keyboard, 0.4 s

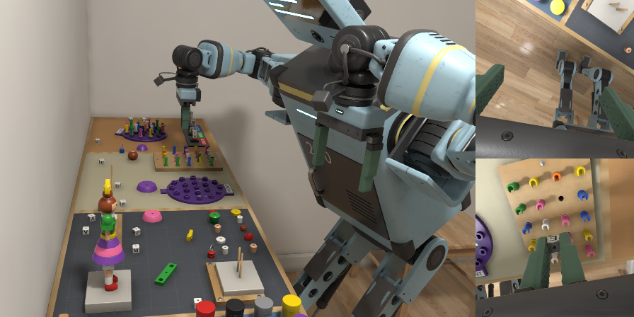R -133 445 1458, 0 100 0, -23 0 97, 13. L 201 296 766, 0 100 0, -50 0 87, 110. Base. Camera 576, 3 35 94, 100 -8 0

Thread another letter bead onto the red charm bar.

R> d7 r2 w92 x6
